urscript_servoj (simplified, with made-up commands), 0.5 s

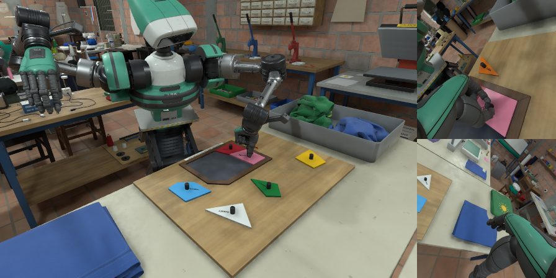R joints 52 110 -9 118 106 -77 24, 410 -377 314, 0 0 -100, 100 0 0, 96, tips 15 -12 123, 21 106 124, 4 106 125, -13 107 122, -28 104 102. L joints 106 37 -107 88 115 -109 -149, 446 197 36, -2 -2 -100, 95 -32 -1, 3, tips 15 -34 124, 16 -59 125, 7 -45 63, -10 -43 56, -22 -42 51. Torso joints 193. Camera 1166 -252 511, -83 33 -44, 38 92 -3
right: servoj([0.9058, 1.9279, -0.1540, 2.0635, 1.8550, -1.3397, 0.4194])
right: rq_move(0)
right: set_thumb([0.015, -0.012, 0.123])
right: set_index([0.021, 0.106, 0.124])
right: set_middle([0.004, 0.106, 0.125])
right: set_ring([-0.013, 0.107, 0.122])
right: set_little([-0.028, 0.104, 0.102])
left: servoj([1.8566, 0.6534, -1.8640, 1.5354, 2.0132, -1.8982, -2.5941])
left: rq_move(247)
left: set_thumb([0.015, -0.034, 0.124])
left: set_index([0.016, -0.059, 0.125])
left: set_middle([0.007, -0.045, 0.063])
left: set_ring([-0.010, -0.043, 0.056])
left: set_little([-0.022, -0.042, 0.051])
set_torso([0.193])

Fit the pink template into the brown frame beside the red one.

left: servoj([1.8538, 0.6523, -1.8644, 1.5331, 2.0115, -1.8968, -2.5955])
left: rq_move(224)
left: set_thumb([0.015, -0.026, 0.124])
left: set_index([0.015, -0.066, 0.125])
left: set_middle([0.007, -0.045, 0.065])
left: set_ring([-0.010, -0.042, 0.057])
left: set_little([-0.022, -0.041, 0.052])
